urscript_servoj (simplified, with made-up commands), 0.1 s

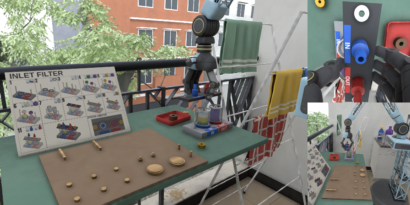R joints -3 35 1 113 -2 32 -2, 661 45 163, 0 -1 -100, 99 15 0, 52, tips 0 -38 175, 30 37 178, 0 37 178, -30 37 178. Torso joints 586. Base. Camera -64 698 386, 83 -48 -27, -50 -87 2
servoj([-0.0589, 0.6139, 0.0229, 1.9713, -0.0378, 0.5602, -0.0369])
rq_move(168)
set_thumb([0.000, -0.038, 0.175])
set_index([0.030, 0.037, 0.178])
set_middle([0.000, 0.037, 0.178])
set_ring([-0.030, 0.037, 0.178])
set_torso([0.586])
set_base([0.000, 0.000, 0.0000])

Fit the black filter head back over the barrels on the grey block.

servoj([-0.0163, 0.5942, 0.0242, 2.0257, -0.0403, 0.5263, -0.0751])
rq_move(193)
set_thumb([0.000, -0.010, 0.167])
set_index([0.030, 0.020, 0.174])
set_middle([0.000, 0.021, 0.175])
set_ring([-0.030, 0.021, 0.174])
set_base([0.000, 0.000, 0.0004])
